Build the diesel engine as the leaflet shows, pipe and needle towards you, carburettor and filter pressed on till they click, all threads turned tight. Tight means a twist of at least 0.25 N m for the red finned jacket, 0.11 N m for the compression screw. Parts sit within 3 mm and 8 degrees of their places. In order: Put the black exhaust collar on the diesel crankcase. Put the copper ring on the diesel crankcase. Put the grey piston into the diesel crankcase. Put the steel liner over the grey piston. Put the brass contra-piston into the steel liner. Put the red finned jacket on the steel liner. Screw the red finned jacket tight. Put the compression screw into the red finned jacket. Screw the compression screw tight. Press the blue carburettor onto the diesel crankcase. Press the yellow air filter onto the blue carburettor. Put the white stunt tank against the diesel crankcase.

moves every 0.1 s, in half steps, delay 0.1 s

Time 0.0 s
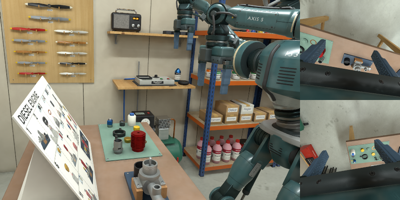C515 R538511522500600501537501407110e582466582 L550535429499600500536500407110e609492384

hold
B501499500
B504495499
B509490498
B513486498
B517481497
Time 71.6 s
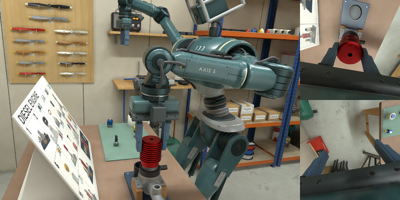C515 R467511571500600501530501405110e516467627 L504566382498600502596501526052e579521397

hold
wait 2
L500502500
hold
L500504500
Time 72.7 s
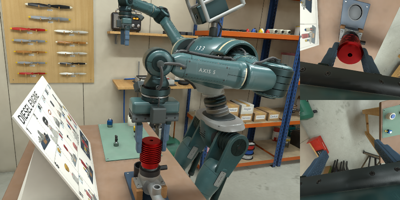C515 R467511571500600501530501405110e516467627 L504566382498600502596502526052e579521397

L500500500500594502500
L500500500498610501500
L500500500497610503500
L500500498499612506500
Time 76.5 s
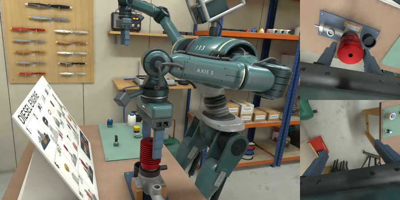C515 R468511571500600501530501405110e516466627 L505567383500600501463499593062e578522397

L498500500503460505500
L499502498501418502500
L500502498502396499500
L500500500502390499500
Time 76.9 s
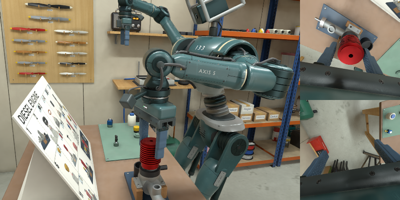C515 R468511571500600501530501405110e516466627 L504567382498600502437497578062e579522397

L500500502500390498500
L500500500501390496500
L500500500503390497500e498496500
L498500500502388499500
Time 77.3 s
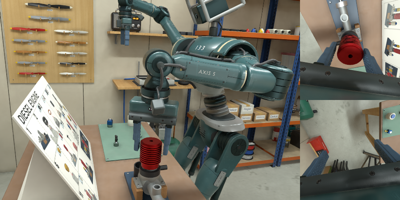C515 R468511571500600501530501405110e516466627 L505567382498600502400498507062e578523397

L500500500500388498500
L500500500500390498500
L500500500503390497500
L500500500503390497500e498498500
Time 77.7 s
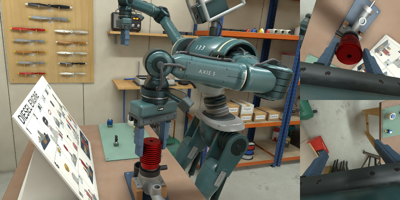C515 R468511571500600501530501405110e516466627 L504567382498600502428499431062e579523397

L500500500502390499500
L500500500502390499500
L500500500502390499500
L500500500501390496500
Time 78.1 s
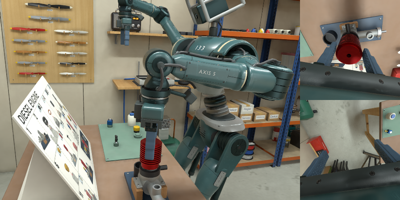C515 R468511571500600501530501405110e516466627 L504567382497600502502502400062e579523397

L500500500501390496500e498496500
L500500500502388499500
L500500500502388499500
L500500500502390499500
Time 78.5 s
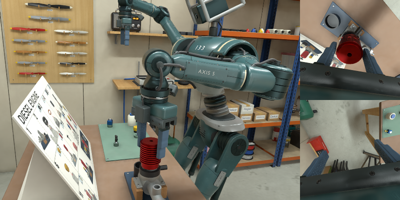C515 R467511571500600501530501405110e516466627 L504567382498600502575503434062e579522397

L500500500503390497500
L500500500503390497500e498496500
L500500500500390498500
L500500500500390498500
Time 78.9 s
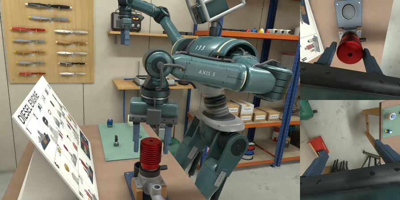C515 R468511571500600501530501405110e516466627 L504567382498600503599502510062e578523397

L500500500502390499500
L500500500502390499500
L500500500503390497500
L500500500503392497500e498496500
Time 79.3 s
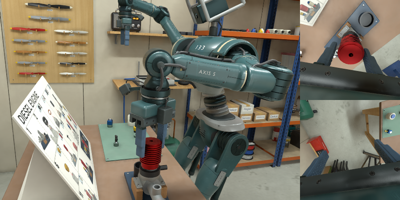C515 R467511571500600501530501405110e515466628 L504567382497600502560500580062e579523397

L500500500500426498500
L500500500500470500500
L500500500500494500500
hold
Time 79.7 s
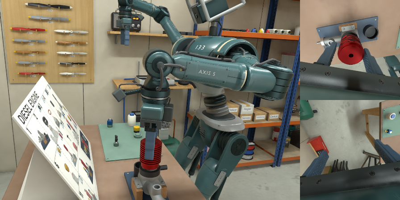C515 R468511571500600501530501405110e515466628 L504567382498600502511498599062e579523397

L500500500500500500486
hold
hold
hold
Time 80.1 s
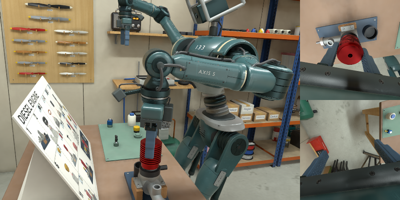C515 R468511572500600501530501405110e515466628 L504567383498600503510498599053e578523397

L500500498500504500500
L500500498498538501495
L500500498498582501500
L500500498500606502500
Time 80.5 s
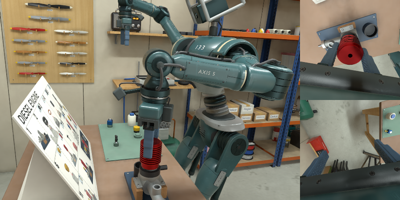C515 R467511571500600501530501405110e515466628 L504567383498600502530499595052e579523397

L501500496500610502500
L501500496497612503500
L501500496497612503500e502494499
L501500496497612503500
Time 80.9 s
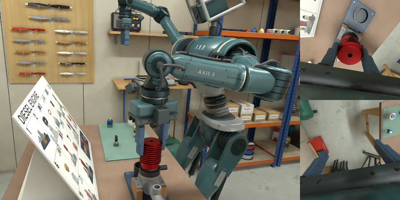C515 R467511572500600501530501405110e516466628 L504567383498600503590500543052e578523397

L500500498497612503500
L500500498497612505500
L500500498499610506500
L500500498499610506500
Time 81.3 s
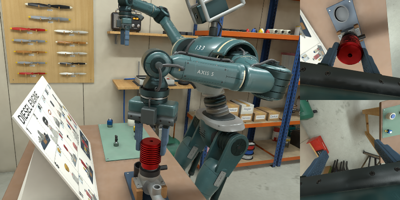C515 R467511571500600501530501405110e516466627 L504567383499600502592502462052e578523397

L500500498499612506500e507492498
L500500498499612506500
L500500498500610506500
L500500498501586504500
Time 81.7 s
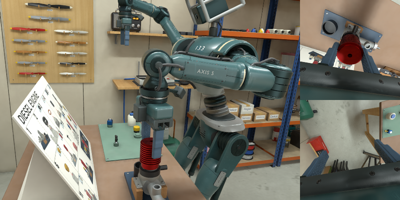C515 R467511572500600501530501405110e516467627 L504567383499600501534502406052e578522397

L500500498501556502500
L500500498501542502500
L500500498501538502500
L500500498501536502500
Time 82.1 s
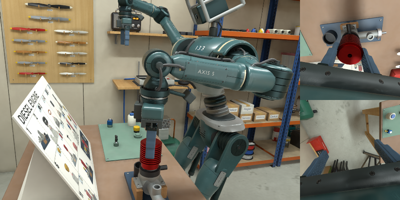C515 R467511572500600501530501405110e516467627 L504567383498600501491501400052e578522397

L500500498501538502500
L501500496500562502500
L501500496500590502500
L501500496500606502500
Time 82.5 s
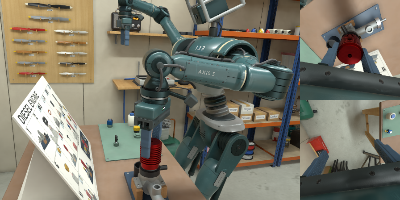C515 R467511572500600501530501405110e516467627 L504567383498600502452501412052e579523397

L501500496497610503500e502492499
L501500496497612503500
L501500496497612503500
L501500496497610505500
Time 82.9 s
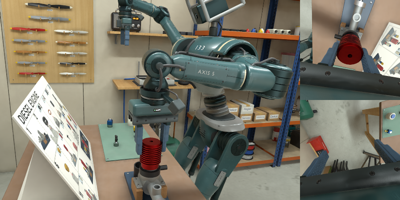C515 R467511572500600501530501405110e516466627 L504567383499600503403499476052e578522397

L501500496497610505500
L499500496499612506500
L499500498499612506500
L499500498498606508500
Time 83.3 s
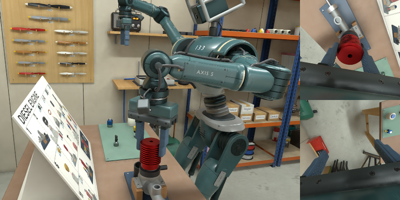C515 R467511572500600501530501405110e516466627 L504567383500600502417499556052e578523397

L500500498500600506500e509494498
L500500498501566504500
L500498498501526504500
hold
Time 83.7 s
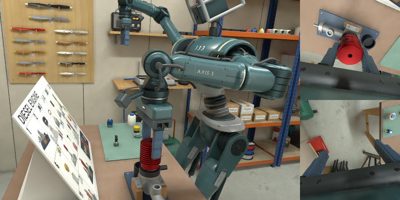C515 R467511572500600501530500405110e516466627 L504567383499600501462498592052e578522397

hold
L500500500500500500500
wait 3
L500500500500500500510
hold
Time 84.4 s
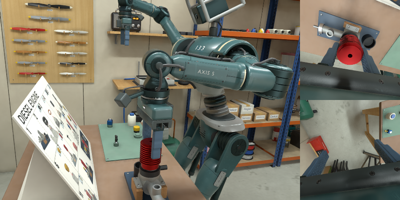C515 R467511571500600501530501405110e516466627 L504567383498600501463498593052e578522397

hold
L500500500
L500500500500498500500
L500500500502470500500
L500500498504426501500
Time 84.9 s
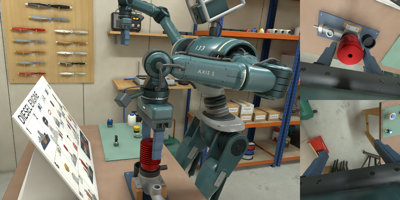C515 R468511571500600501530501405110e516466627 L504567383498600501463498593062e578522397

L500500498502398499500
L500500500502390499500
L500498500502390499500
L500500500503390497500
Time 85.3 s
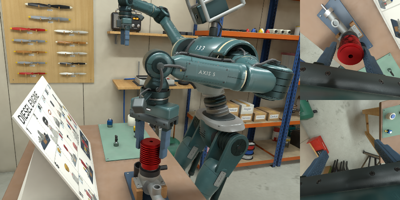C515 R468511571500600501530501405110e516466627 L504567382498600502413497550062e579523397

L500500500503390497500e496496499
L500500500501390496500
L500500500501390496500
L500500500502390499500
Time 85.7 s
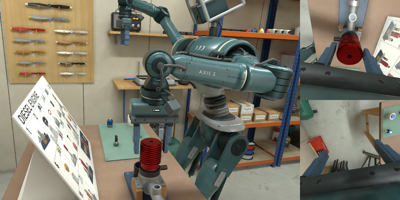C515 R467511571500600501530501405110e516466627 L504567382498600502405499470062e579522397

L500500500502390499500
L500500500501390496500e500498500
L500500500501390496500
L500500500502388499500
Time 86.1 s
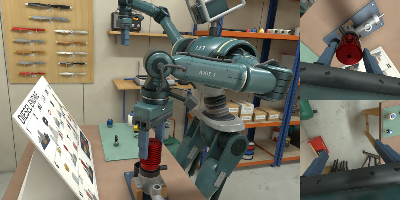C515 R468511571500600501530501405110e516466627 L505567382498600502457501410062e579523397

L500500500502388499500
L500500500503390497500
L500500500503390497500e498496500
L500500500500390498500
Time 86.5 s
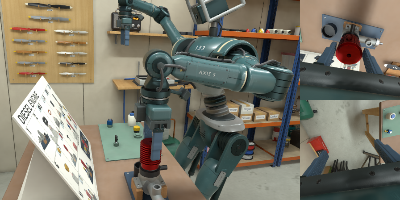C515 R468511571500600501530501405110e516466627 L505567382498600502538503407062e578523397

L500500500500390498500
L500502500502390499500
L500500500502390499500
L500498500503390497500e500492498
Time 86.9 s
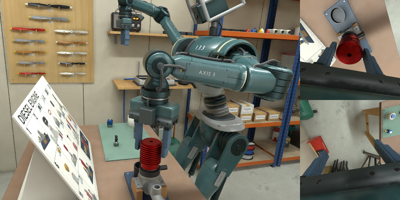C515 R468511571500600501530501405110e516466627 L504567382498600502594503465062e579523397

L500500500503388497500
L500498500500388498500
L500500500500390498500
L500500500502390499500
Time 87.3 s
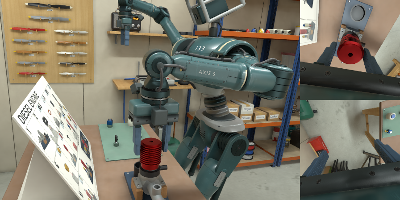C515 R467511571500600501530501405110e516467627 L504567382498600502589501546062e579522397

L500502500503390497500
L500500500503390497500
L500500500500418498500
L500500500500462500500
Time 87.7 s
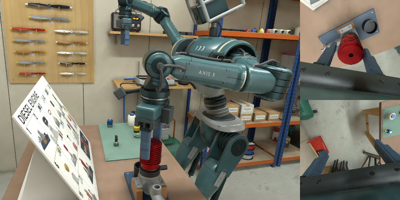C515 R467511571500600501530501405110e516467627 L504567382498600502527498596062e578523397

hold
hold
L500500500500502500486
hold
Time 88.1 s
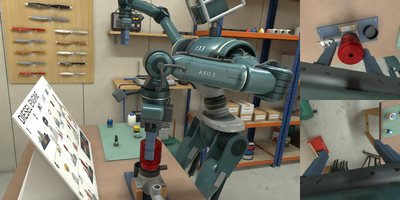C515 R468511571500600501530501405110e516467627 L504567382498600502511498599062e579523397

L500500500500500500500
hold
hold
L500500498500528500495
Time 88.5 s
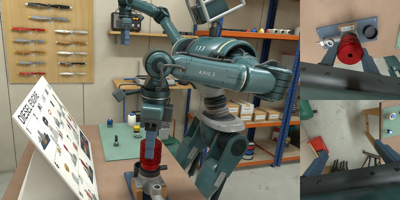C515 R468511572500600501530501405110e516467627 L504567383498600502511498599052e579523397

L500500498498574501500
L500500498497602503500e502492499
L500500498499612504500
L501502496498612501500
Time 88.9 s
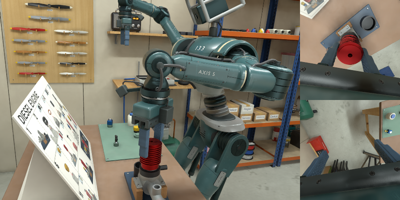C515 R467511571500600501530501405110e516467627 L504567383498600502562500578052e579523397

L501502496497612503500
L501502496497612503500
L501500496497612503500
L501500496497612505500
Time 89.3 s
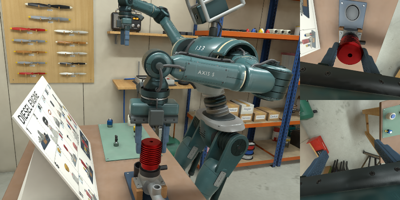C515 R467511572500600501530501405110e516467627 L504567383499600503600501506052e578523397

L499500496497612505500e504496499
L499500498497612505500
L499500498499610506500
L500500498500610506500
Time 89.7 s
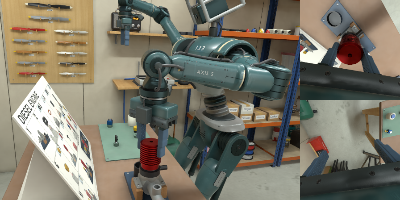C515 R468511572500600501530501405110e516467627 L504567383500600502572502430052e578523397

L500500498500612506500
L500500498500612506500
L500500498501612504500e504494499
L500500498501612504500
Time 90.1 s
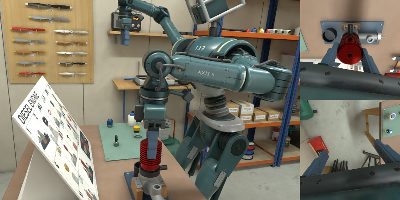C515 R467511572500600501530501405110e516467627 L504567383498600501497501400052e578523397

L500500498499610504500
L500500498499610504500
L500500498498612501500
L501500496497612503500
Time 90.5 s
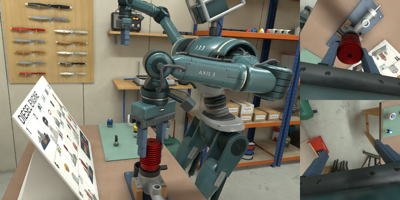C515 R467511571500600501530501405110e516466627 L504567383498600503424500435052e579523397

L501500496497612503500e502494499
L500500498497612505500
L500500498497612505500
L500500498497592505500
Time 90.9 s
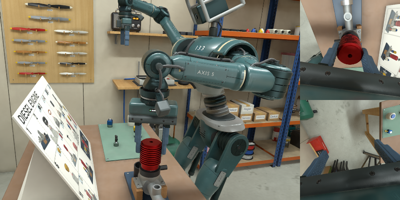C515 R467511572500600501530501405110e516467627 L504568383499600503401499513052e578522397

L500500498499562506500
L500500498499544504500
L500500498501538504500
L500500498501536504500
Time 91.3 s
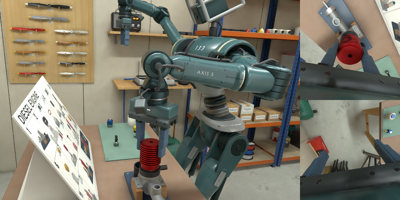C515 R467511572500600501530501405110e516466627 L504568383499600502417498556052e578523397

L500500498501536504500
L500500498501552504500
L500500498500576506500
L500500498501568504500
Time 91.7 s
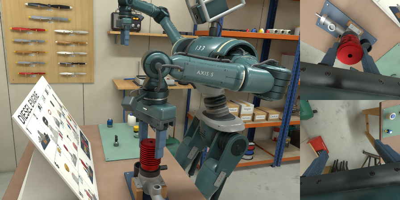C515 R467511572500600501530501405110e516466627 L504568383499600502442498582052e578523397

L500500498501534504500
hold
hold
L500500500500500500500
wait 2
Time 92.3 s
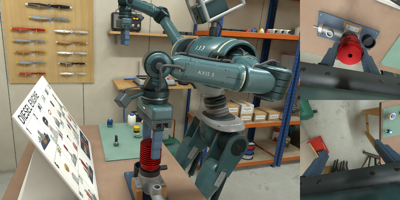C515 R467511571500600501530501405110e516466627 L504568383498600501464498593052e578523397

hold
L500500498500500500510
hold
L500500500
hold
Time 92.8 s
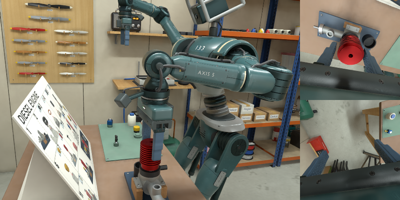C515 R468511571500600501530501405110e516466627 L504568382498600501464498593062e578523397

L500500502502494500500
L500500500502456500500
L500500498502414499500
L500500498502394499500
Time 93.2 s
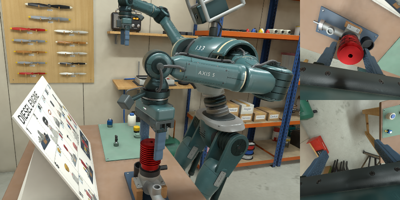C515 R468511571500600501530501405110e516466627 L504568383498600502444497583062e578523397

L500500500502390499500
L500500500500390498500
L500500500501390496500
L500500500503390497500e496494499
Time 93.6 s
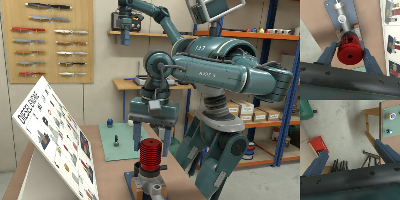C515 R468511571500600501530501405110e516466627 L504568382498600502401497515062e579524397

L500500500502390499500
L500500500502388499500
L500500500503388497500
L500500500503390497500
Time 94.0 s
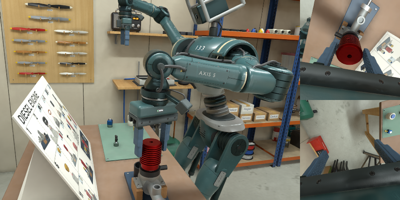C515 R468511571500600501530501405110e516466627 L505568382498600502422500437062e579523397

L500500500500390498500
L500500500500390498500
L500500500503390497500e498496500
L500500500503390497500
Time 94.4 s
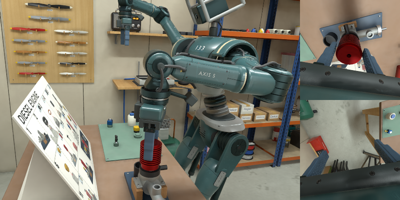C515 R468511571500600501530501405110e516466627 L504568382498600502493502400062e579524397

L500500500502388499500
L500500502502388499500
L500500500502390499500
L500500500501390496500
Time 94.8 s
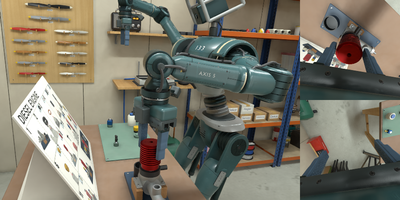C515 R468511571500600501530501405110e516466627 L504568382497600502569504428062e579524397

L500500500501390496500e498496500
L500500500502390499500
L500500500502388499500
L500500500502388499500
